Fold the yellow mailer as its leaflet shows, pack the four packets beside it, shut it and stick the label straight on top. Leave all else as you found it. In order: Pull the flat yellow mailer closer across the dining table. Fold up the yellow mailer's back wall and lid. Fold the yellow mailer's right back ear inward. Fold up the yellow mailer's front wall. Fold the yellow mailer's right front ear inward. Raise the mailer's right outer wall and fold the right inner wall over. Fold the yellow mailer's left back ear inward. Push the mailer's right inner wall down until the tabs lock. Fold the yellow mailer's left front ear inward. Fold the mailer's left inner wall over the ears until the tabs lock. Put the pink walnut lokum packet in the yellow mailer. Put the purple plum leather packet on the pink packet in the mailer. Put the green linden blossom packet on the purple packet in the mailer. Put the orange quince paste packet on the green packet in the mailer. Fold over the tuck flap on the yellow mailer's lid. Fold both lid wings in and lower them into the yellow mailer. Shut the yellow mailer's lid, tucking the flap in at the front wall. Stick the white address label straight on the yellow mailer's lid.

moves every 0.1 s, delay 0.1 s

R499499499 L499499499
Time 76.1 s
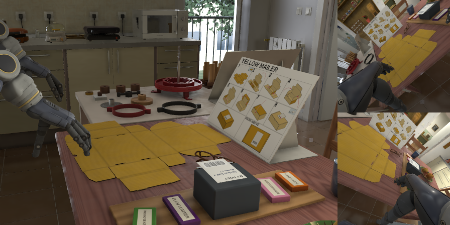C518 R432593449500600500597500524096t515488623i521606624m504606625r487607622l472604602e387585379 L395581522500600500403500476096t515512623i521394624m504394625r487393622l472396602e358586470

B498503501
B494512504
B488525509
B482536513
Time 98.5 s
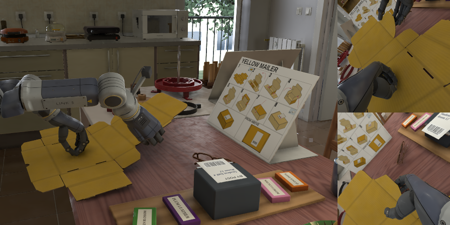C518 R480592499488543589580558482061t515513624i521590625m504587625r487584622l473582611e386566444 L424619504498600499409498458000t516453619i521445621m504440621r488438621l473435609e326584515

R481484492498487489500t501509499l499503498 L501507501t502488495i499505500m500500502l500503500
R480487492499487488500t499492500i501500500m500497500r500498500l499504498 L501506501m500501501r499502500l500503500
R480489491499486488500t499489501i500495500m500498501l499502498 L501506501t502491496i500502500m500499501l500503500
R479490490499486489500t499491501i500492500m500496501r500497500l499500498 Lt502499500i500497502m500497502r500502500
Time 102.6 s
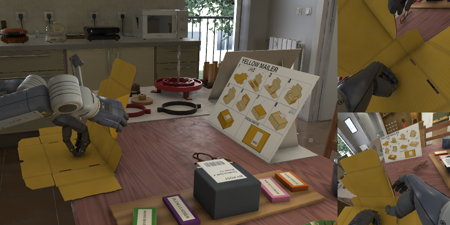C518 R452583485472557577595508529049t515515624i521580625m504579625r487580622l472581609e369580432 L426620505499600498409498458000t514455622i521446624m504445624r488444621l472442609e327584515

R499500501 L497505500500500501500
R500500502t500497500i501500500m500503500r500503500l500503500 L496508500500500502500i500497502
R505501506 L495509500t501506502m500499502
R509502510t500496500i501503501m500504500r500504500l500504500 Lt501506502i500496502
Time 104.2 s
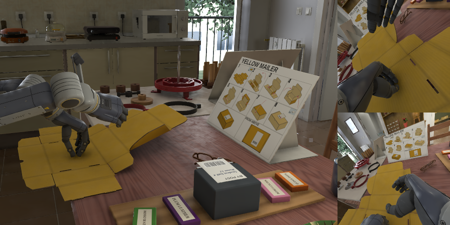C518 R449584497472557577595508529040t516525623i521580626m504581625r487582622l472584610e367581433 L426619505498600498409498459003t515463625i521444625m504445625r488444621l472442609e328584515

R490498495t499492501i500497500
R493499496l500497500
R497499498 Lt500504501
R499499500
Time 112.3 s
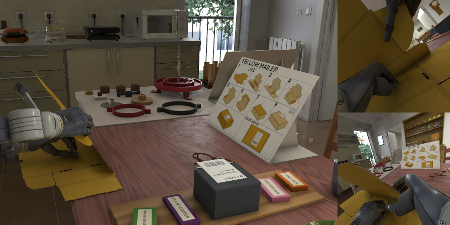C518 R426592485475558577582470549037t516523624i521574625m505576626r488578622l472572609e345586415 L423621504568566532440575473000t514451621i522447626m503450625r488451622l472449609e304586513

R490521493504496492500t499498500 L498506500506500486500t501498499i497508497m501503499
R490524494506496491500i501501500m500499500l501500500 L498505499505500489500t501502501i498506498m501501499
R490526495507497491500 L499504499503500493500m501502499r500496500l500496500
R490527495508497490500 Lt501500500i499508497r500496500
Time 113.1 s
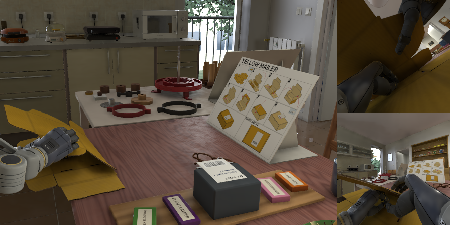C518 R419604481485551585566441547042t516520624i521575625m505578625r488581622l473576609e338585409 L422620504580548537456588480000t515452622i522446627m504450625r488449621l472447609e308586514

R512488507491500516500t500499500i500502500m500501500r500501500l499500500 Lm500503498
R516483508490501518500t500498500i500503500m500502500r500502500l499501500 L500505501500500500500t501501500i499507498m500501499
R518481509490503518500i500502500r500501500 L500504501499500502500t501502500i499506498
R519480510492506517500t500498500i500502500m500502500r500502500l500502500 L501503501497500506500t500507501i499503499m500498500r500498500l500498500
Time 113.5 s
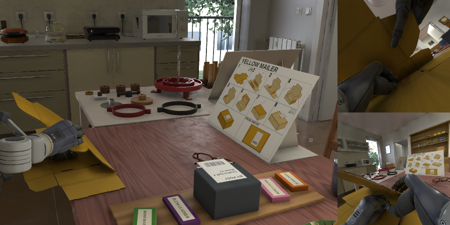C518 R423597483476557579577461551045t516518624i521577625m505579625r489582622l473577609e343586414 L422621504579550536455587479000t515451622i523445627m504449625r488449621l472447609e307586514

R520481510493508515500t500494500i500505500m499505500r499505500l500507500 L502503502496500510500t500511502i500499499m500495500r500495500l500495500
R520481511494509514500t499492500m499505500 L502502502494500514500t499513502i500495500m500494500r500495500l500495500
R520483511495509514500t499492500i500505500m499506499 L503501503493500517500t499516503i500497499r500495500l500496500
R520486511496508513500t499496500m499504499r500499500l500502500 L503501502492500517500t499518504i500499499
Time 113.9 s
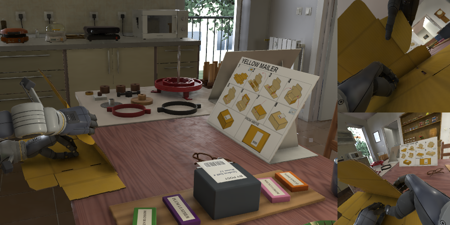C518 R432588488473559576589485544056t516512624i521581625m504585626r488586622l473583609e352585421 L423621504569565532441576473000t515452620i523442627m504445625r488444621l472442609e304586513

R521488511496508512500t500497500i500504500m499504499r500499500l500505500 L503502502492500517500t499520506i499500499l500498500
R521490511497507512500m500501500 L503503502492500518500t499521506m500499500
R521491511497507511500t500497500i500503500r500502500l500504500 L503503502492500519500t500523507r500499500
R521493511497507511500e521490521 L503504502492500519500t500523507i499500500
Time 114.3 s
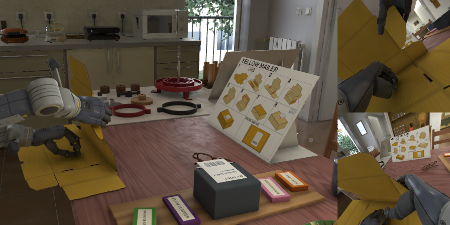C518 R441584493470557576594505534064t515508624i521585625m503589625r488586622l473588609e363582429 L424620505550583523424555465000t515455620i522442625m504443625r488442621l472440609e306586513

R522496511498508511500t500497500i500503500m500500501r500503500l500502500 L503506502492501519500t500525507m500499500r500499500l501499500
R524499512498510512500 L502508502491501519500t500526506
R525501511498511512500t500497500i500503500m500502500r500503500l500503499 L501509502492500519500t501528505i500499500m500499500r500499500l500498500
R525502510499512511500 L501510501492500519500t501529504l500499500
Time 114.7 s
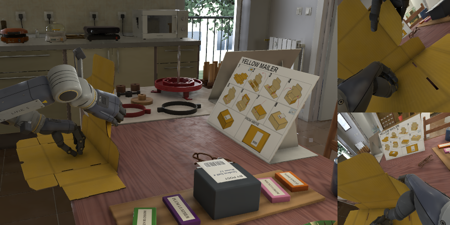C518 R451582498470554578595523520068t515505624i521588625m504589626r488589622l473591609e372577438 L426619506527596512413529460002t515459624i521442625m504442625r488441621l473439609e316586514

R521504504499508508500t500499500i499500500m500500499r500500499l499500500 L500511500493500518500t501530503i500498500m500498500r500498500l500498500
R513507495499499502500m500499500r500499500l499500500 L498511500494500515500t501530503i500499500l500499500
R510511485499492496500t500505500i500498500r500498500l499499500 L496511498495500512500t501531502i500499500l500499500
R510514478499487493500t500502500m500498500 L495511498497500508500
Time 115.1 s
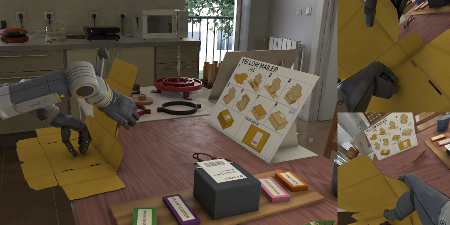C518 R460585498470553579594531515070t515504624i521589625m504589625r488590622l473590609e377574439 L427619506506600502409506458011t515466625i521440625m504440625r488439621l473437609e326584515

R511517475499484492500t500503500m500499500r500497500l500499500 L494511498499501505500
R511519477499483492500t500507500i500495500m500497500r500497500
R510522480499484492500t500504500m500495500r500495500l499499499 L494511498500500502500t500516501
R508525484500484491500t500504500i500498500m500499500l499500499 Lt499512501
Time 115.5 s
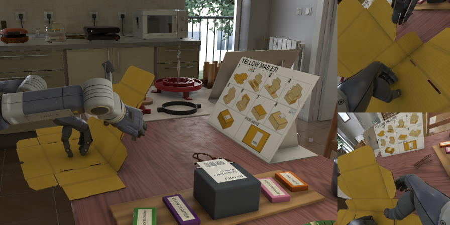C518 R464593488458558570591521537062t515510624i521586625m504587625r488587622l474585610e387570435 L427619506501600500409501459024t516478626i521440625m504440625r488439621l472437609e327584515

R507527488500485491500t500511500i500494500m500496500r500495500l499499499 Lt499507501
R507528491500486492500t500501500i500499500m500499500l499502498 Lt499503501
R505522494500490494500t500508500i500494500m500497500l499501498 Lt499500501
R502510498t500496500i500499500m500497500l499501499 Lt499497500
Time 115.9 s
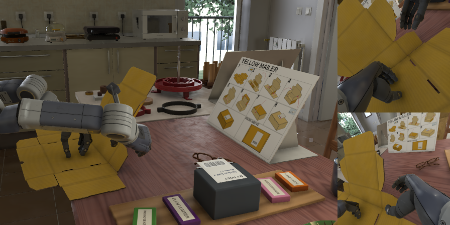C518 R467605482451563560582510556051t515516624i521581625m504584625r488581622l473582611e396565431 L427619506500600499409500458026t515481626i521440625m504440625r488439621l472437609e328583515

R499502500500499499500l499501499 Lt500495500
R499500501 Lt500493499
Rl500500499 Lt500491499
Lt500489499
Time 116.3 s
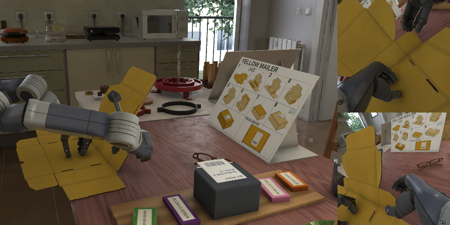C518 R467607482451564559581509558052t515514624i521580625m504581625r488581622l472583609e396564430 L426619505500600499409499458024t515478626i521440625m504440625r488439621l472437609e328583515

R501504492496500499500 L497510501t500488498
R502510478491499498500 L498509502t500486498
R500513471490499497500 L498508502t501485497
R497513474492500498500 L499506502t501483496
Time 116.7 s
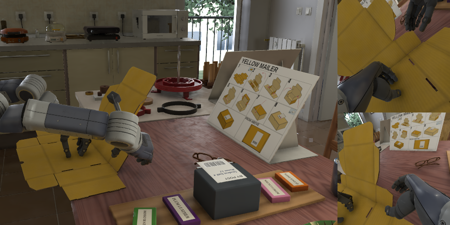C518 R468610475452570553581512558052t515513624i521580625m504581625r488581622l472583609e396565428 L426619505499600499409499459022t515476626i521440625m504440625r488439621l472437609e328583515

R492512479495500499500 Lt501482496
R488510484 L499505502t501484496
R486507487
R485503488 Lt499504501i500496501m500498501
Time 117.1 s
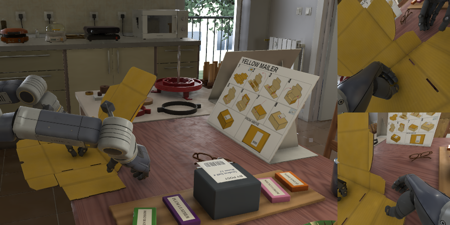C518 R465615466453574549581514557052t515513624i521580625m504581625r488581622l472583609e391570425 L426619505500600499409500459002t516459622i521442625m504441625r488439621l472437609e327584515

R484501488 Lt499508502
R483500488 Lt499509502i500496501
R483500489 Li500496501m501498501
R485501490 Lt500505501i500495501
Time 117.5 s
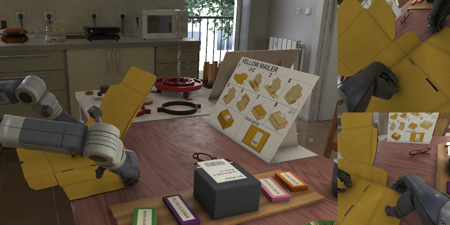C518 R458615461454574549581513557052t515513624i521580625m504581625r488583622l473583609e384575424 L426619505500600500409500459008t515464623i521441625m504440625r488439621l472437609e327584515

R490501493500500501500t500501500m500499500r500496500l500499500 Lm500497501
R499500498502501501500r499494500 Lt500504501
R513498505505503502500t500503500i500499500r499500500l500498500 L499506500i500496501
R527495513508506503500t500507500i500496500m500499500r499499500 L499507500t500502501i500497501m500499501
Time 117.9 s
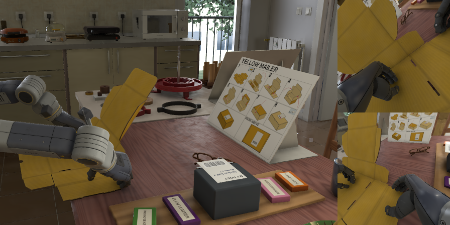C518 R456615459454572551582512556051t515514624i521580625m504580625r488582622l473582609e384575424 L426619506500600500409500458011t515466624i521440625m504439625r488439621l472437609e327584515

R528493519508507502500t500511499i500494500m500498500r500498500 L498508500t501497500i500501500m500501500
R517493523506505501500t500511499i500494500m500497500r500499500 L498509500t501493498i500503499m500502499
R504493526504503501500t500496500i500502500m500499500r500496500
R495494529 Lt502494499
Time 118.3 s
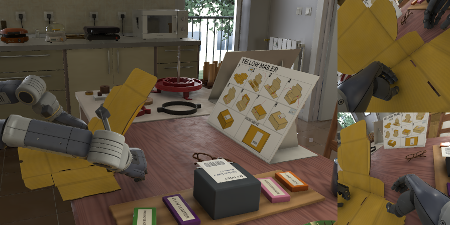C518 R465612468456565562586509551037t515524623i521574625m504578625r487581622l473581609e390571426 L426619505500600500409500459010t514466624i521441625m504441625r488439621l472437609e327584515

R493496524i500504500
R496498512 Lt502495499
Lt502502501i500497501m500498501
Lt502503501
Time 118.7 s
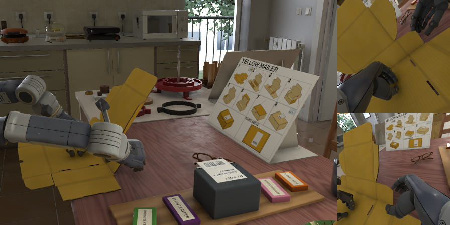C518 R463610476456564563586509550048t515516624i521578625m504578625r487579622l473581609e387572429 L426620505500600499409500459008t514465623i521442624m504441624r488439621l472437609e327584515

Li500498501
R495500503500498499500t500502500i500499500r500497500l500497500 Li500499501
R487501509500495499500t500508500i500496500m500498500 L497509501t503502502i500499501
R479499507501494499500t500505500i500495500m500495500r500495500l500495500 Li500498501
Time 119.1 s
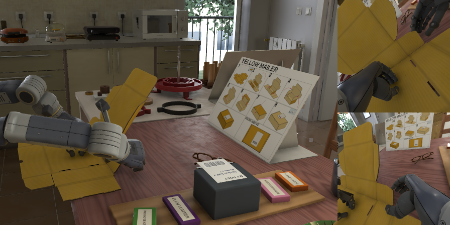C518 R462611476456564562585508552047t515516624i521578625m504578625r487577622l473580609e386573429 L426619505500600500409500459011t514467624i521441625m504440625r488439621l472437609e327584515

R473493499502497498500i500500501
R471490496502502497500t500502500i500501500m500495500r500496500l500496500 Lt503502501
R473491500502508497500t500503500i500498500m500501500r500496500l500496500
R476492507502513497500t500511498i500493498m500499499 Li500501500
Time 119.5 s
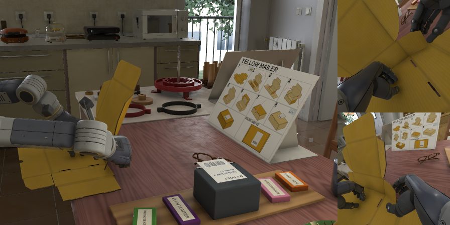C518 R451608476458565564585504552038t515521624i521577626m504573625r487573622l473575609e372580428 L426619506500600499409500459012t514467625i521439626m504439625r488439621l472437609e327584515

R479494512502516497500t501520495i500487498m500497499 Lt504502500
R481495516502515498500t502522493i500486497m500495498
R483496522501511500500t501515495i500488498m500494499 Lt504502500
R484498527500510500500t499485504i501502501m500499501
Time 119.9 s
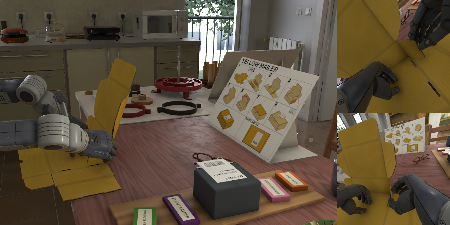C518 R443605483475565572595500532012t517541619i521565624m504570624r487570622l473573609e355585422 L426619506501600500409500459013t515467624i521440626m504439625r488439621l472437609e327584515

R486501530500511500500i501507503m500501502 Li500500499
R490501528500511500500t499482505i501510503
R495499523500510499500
R498491509498504497500t500499500i500503500 L497506500500501501500i500499500
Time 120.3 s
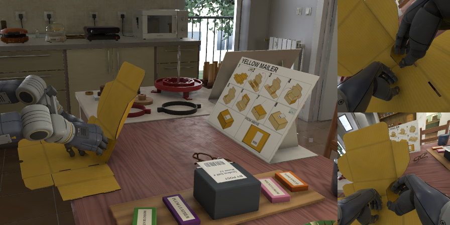C518 R438605495488565575599500517031t515524624i521571626m504570625r487570622l473573609e349586419 L426619506501600500409500458012t515467624i521440625m504439625r488439621l472437609e327584515

R499480491495495495500 L498501502501504500500
R497476480494489493500 L498493504501508500500t503503501m500499500r500499500l500499500
R491481477494487491500i499500500 L498484506500512500500t500503501
R485488478493487491500i500498500 L499482507500514499500t498503500i500497500m500497500r500497500l500497500
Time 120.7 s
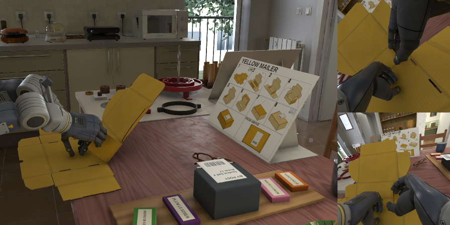C518 R437598491488571569597492525033t515524624i521573626m504570625r487570622l473573609e349586418 L426618507499600500406499467015t518469625i521439625m504439625r488439621l472437609e326584516

R481494479494488492500i500497500 L498488506500514499500t497501500i500497501r500497500l500497500
R479498480495488492500 L499494506500513500500t497503499i500495500m500495500r500495500l500495500
R478499480495488491500 L499497506500513500500i500496500
R478499481495489490500 L499499506500513500500t499505500i500495500m500495500r500495500l500495500
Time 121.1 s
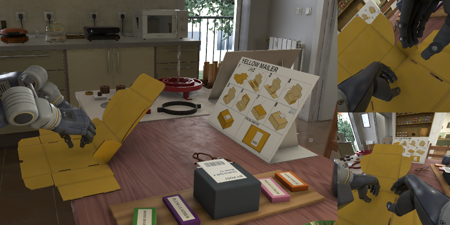C518 R429595481486579560588483543031t515524624i521570626m504570625r487570622l473573609e344586413 L426613510500600500401500487021t515471624i521435625m504435625r488435621l472433609e325584517

R477499485496489490500 L498500506500513500500
R476500487496489490500 L499500506500514499500t500505500i500495500m500495500r500495500l500495500
R477502488497489490500 L499500506500515499500
R478504490498490490500 L498500506500515500500t500505500i500495500m500495500r500495500l500495500
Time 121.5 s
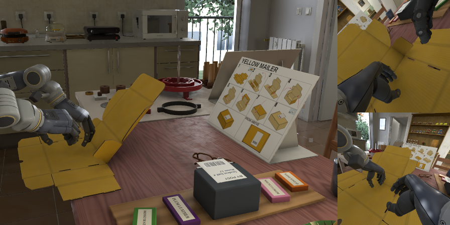C518 R419596474489584552576473559031t515524624i521570626m504570625r487570622l473573609e336585407 L425613513500600500400500508031t515476624i521430625m504430625r488429621l472427609e325584519

R478505493498490490500 L498500506500515500500t500504500r500496500l500496500
R477506498498491489500e484494479 L498500505500515500500t500506500i500495500m500495500r500495500l500495500
R477509504499492489500e484492476 L498500505500515500500i500496500r500496500l500496500
R476511508500491489500 L499500506500515500500t500506500i500494500m500495500r500495500l500495500
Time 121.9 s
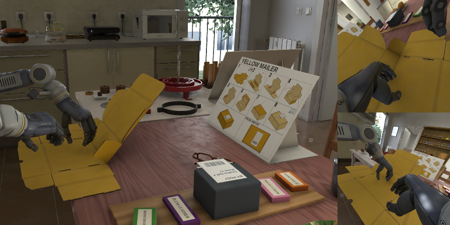C518 R410598472496587549562464570031t515524624i521570626m504570625r487570622l473573609e328582398 L425613515500600500405500531042t515482624i521425625m504425625r487424622l472422609e327583521

R475512511501491489500 L499500506500515500500i500496500
R474514513502492488500 L499500506500515500500t500505500i500495500m500495500r500495500l500495500
R471515516503491486500 L498500505500515500500
R470516517504491486500 L498500505500514500500t500505500i500495500m500495500r500495500l500495500
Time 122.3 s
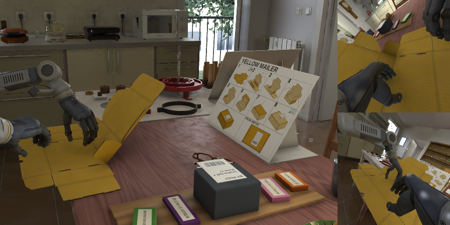C518 R399604477505586550545453576031t515524624i521570626m504570625r487570622l473573609e322578388 L425614518500600500415500552053t515487624i521419625m504419625r487419622l472416609e331581524

R471517518505492487500 L498500505500514500500m500496500r500496500
R474516516505493488500 L498500505500513500500t500506500i500495500m500494500r500495500l501496500
R479514513504495490500 L498500504500512500500m500496500r500496500l501497499
R485509509502497494500 L499500504500512500500t500505500i500495500m500495500r500495500l500495499
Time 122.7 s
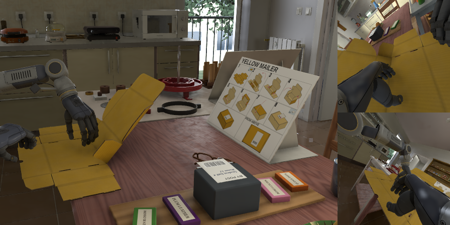C518 R388611485515581557526441576031t515524624i521570626m504570625r487570622l473573609e320575383 L424614520500600500427500568064t515492624i521414625m504414625r487413622l472411609e335579528

R492504505501498497500 L499500504500512500500
L499500504500510500500t501505500i500495500m500495500r500495500l500495498
L499500503500509500500i500496500l500497499
L498500503500509500500t500506500i500494500m500495500r500495500l500496498
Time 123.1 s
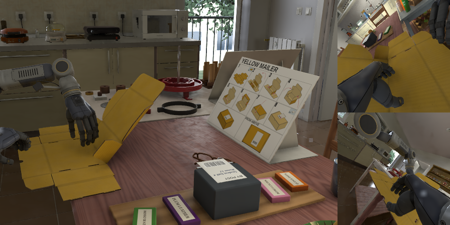C518 R385613487517579559522439576031t515524624i521570626m504570625r487570622l473573609e320575383 L424614522500600500440500580074t515497624i521409625m504409625r487408622l472406607e338577530

L499499502500508500500t500504500i500496500m500496500r500496500
L499499502500506500500t500505500i500495500m500495500r500495500l500497498
L499500501500505500500m500496500r500496500
L499500501500503500500t500505500i500495500m500495500r500495500l499494497
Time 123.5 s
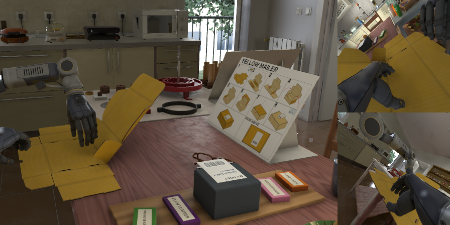C518 R385613487517579559522439576031t515524624i521570626m504570625r487570622l473573609e320575383 L424614523500600500449500586085t515503624i521403625m504403625r487403622l473406607e341576532

L499500501500502500500l499494497
hold
L499499500
hold
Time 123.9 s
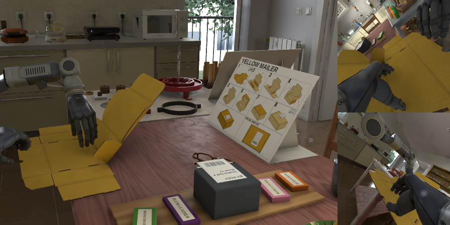C518 R385613487517579559522439576031t515524624i521570626m504570625r487570622l473573609e320575383 L424614523500600500451500587094t515507624i521399625m504399625r487399622l473402606e341575532

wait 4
R498499500
hold
hold
hold
R502512498502499499500 L499507499
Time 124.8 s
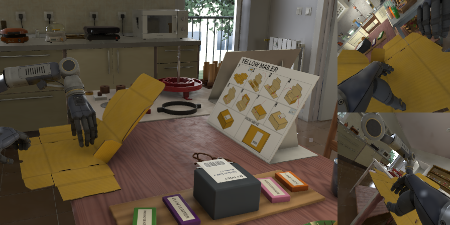C518 R385613487517579559522439576031t515524624i521570626m504570625r487570622l473573609e320574383 L424614523500600500451500587094t515507624i521399625m504399625r487399622l473402606e341575532

R504522497503499499500 L499514499
R508521499503499499500 L498519498
R511515503 L499519498500499500500
R515504506 L499512499
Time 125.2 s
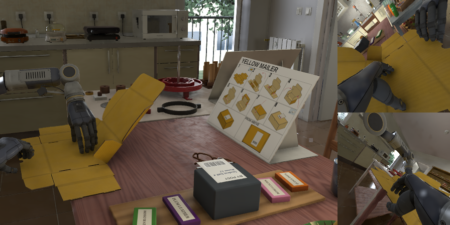C518 R388621487517577562520436574031t515524624i521570626m504570625r487570622l473573609e322577388 L424620523501600499451501587094t515508624i521399625m505400624r487399622l473402606e340576532

R517494507 L498511499
R515482507499501500500
R514472506499503500500t497503500 Lm499498502
R515469507499503500500t494507499 Lm500497502
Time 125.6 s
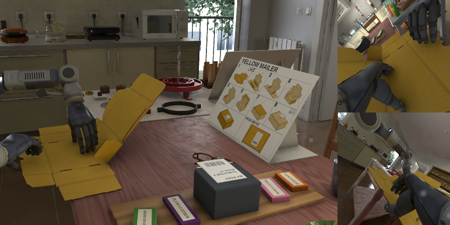C518 R394615489517577561521437574039t520516625i521570626m504570625r487570622l473573609e325579390 L424620522502600499450502587094t514509624i521399625m503400624r487399622l473402606e340576531

R518471509500503500500t493510499
R523475511500503500500t492513498 Lt501498501m501497502
R527480513499503500500t494506499i500498500r500497500l500497500
R530488513t497507499i500495499m500498500r500493500l500493500 Lm501496502
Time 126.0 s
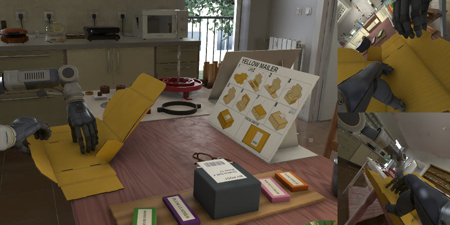C518 R402604493519578559525438574034t517520625i521570626m504570625r487570622l473572609e329582395 L424620523502600499450502587094t514508624i521399625m503400625r487399622l473402606e340576531

R531495512499502500500t499511498i500492498m500497499 Lt502498500
R532503510499503500500t500519495i499489497m500495498 Lm501496502
R531508508499503499500t500518495i499491497m500495498
R526511506t499516496i500493498m500494499r500502500l500502500 Lm501496501
